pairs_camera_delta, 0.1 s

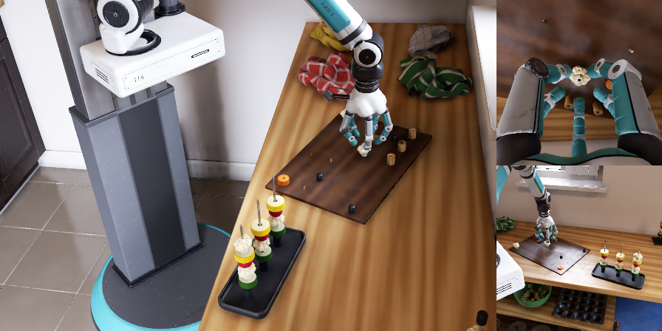R 305 -72 1599, 8 80 59, 95 -24 20, 46, tips 0 -31 146, 30 -9 147, 18 25 147, -18 25 147, -29 -10 147. Base. Camera 1797, -8 -80 -59

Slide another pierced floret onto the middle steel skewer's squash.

position x=+1 y=+15 z=+11 grip=-2 thumb thumb_x=+0 thumb_y=+1 thumb_z=+0 index index_x=-2 index_y=+0 index_z=+0 middle middle_x=-1 middle_y=-1 middle_z=+0 ring ring_x=+2 ring_y=-2 ring_z=+0 little little_x=+2 little_y=+1 little_z=+0 | base forward=+0 left=+0 turn_left=+0.0
